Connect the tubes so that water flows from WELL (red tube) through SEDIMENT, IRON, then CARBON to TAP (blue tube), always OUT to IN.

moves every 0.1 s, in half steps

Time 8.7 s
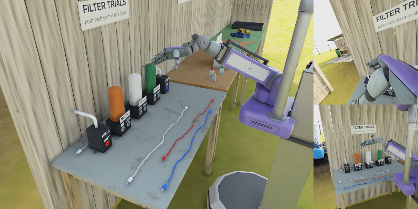C529 R506594519456552427411484542093t515490622i521603619m504605623r487605619l472601598e576587549

R503498501
Rm500499500
Ri498500500m500485501r500493502l500498501
Ri496500500m500461494r500464501l501481507
Ri495500500m501442477r501442485l504457503
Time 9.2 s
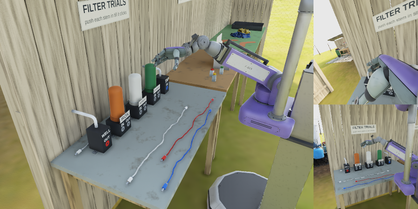C529 R507594519456552427411484542086t515490622i518603619m504578622r487584623l472591603e576587548

Rm502448466r503439464l509439482
Rm502470470r504461461l509451468
Ri499500500m501489483r503483472
Rm501497493l503493484
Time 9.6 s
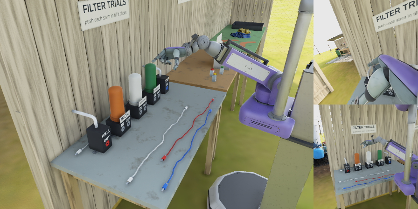C529 R507594519456552427411484542065t515490622i516603619m506537588r491532582l481534575e576587548

Rr500499495
Rl501499497 B499502500
Rr500500498 B498508500
B496517500
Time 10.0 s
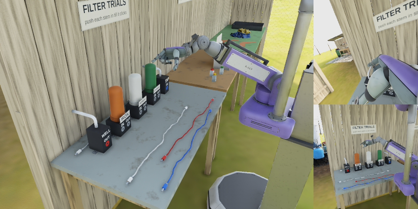C529 R506594517456552426411484542065t515490622i516603619m506536587r491532579l481532571e576587547

B494525500
R499500498 B492533500
B490539500
B488546499
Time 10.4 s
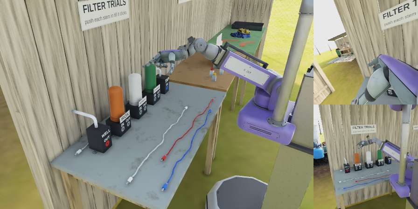C529 R500594506456552426411484542065t515490622i516603619m506536587r491532579l481532571e570587535

B487551499
B486557500
B485560500
B484562500
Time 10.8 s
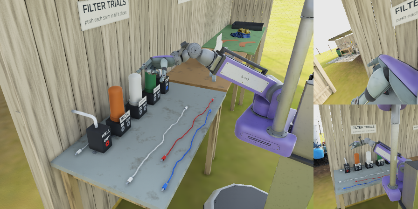C529 R489594481456552427411484543065t515490622i516603619m506536587r491532579l481532571e560587514

B484562500
B485561500
B485559499
B486557499
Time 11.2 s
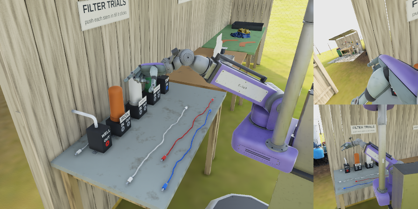C529 R479594458456552427411484543065t515490622i516603619m506536587r491532579l481532571e550587490

B486554500
B488548500
B489542500
B491535500
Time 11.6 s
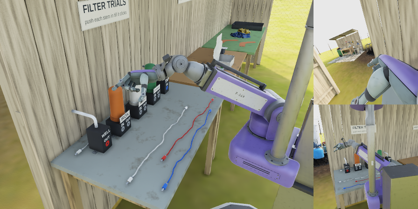C529 R471594439456552427411484543065t515490622i516603619m506536587r491532579l481532571e541587471

B493527500
B495519500
B497511500
hold
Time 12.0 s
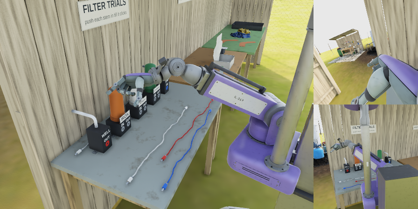C529 R468594433456552427411484543065t515490622i516603619m506536587r491532579l481532571e538587463

hold
hold
R487510502501500497500
R472524503504500494500t500502500i500499500
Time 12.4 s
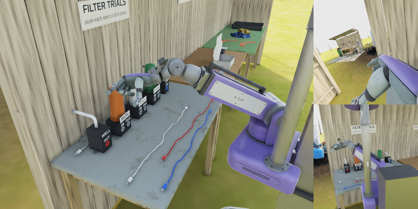C529 R466596433456552427411485543064t515490622i516603619m506536587r491532579l481532571e537587462

R453544508509502491500t500505500i500496501
R440560515515504490500t500509500i500493502
R429582527528504488500t500510500i499491503
R423598539540504486500t500510499i499490501
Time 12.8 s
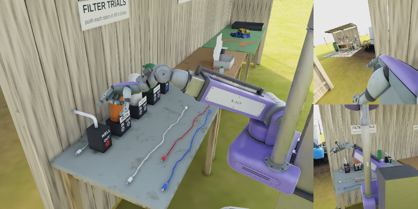C529 R456606435459561433411487543053t515498622i516597621m506536587r491532579l481532571e526591462

R423608548548502484500t500511493i500489494
R429612554552502483500t500511487i500489488
R433614559554500483500t500509487i501490485
R438614563556500483500t501509490i501490489
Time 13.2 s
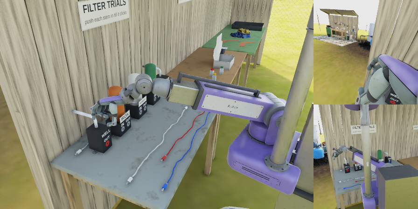C529 R441631447467586460409483537030t515513609i515581609m506536587r491532579l481532571e510600462

R442616568557498480500t501509494i502490495
R449616571557496480500t501505497i501496498
R456612572557494480500t501504498i501497500
R461608574556492478500t500503500i500496499l501500499
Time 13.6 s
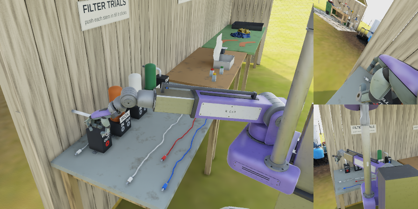C529 R431654461480598493405483528019t517521605i517574605m507536587r491532579l481532571e495612463

R467600573558492477500t501510498i502488496m500499497r500499496l501500497
R473596574558492477500t500502499i500499500m499500500r500500499l501500500
R478586572556490478500m500500501
R481582573553490477500
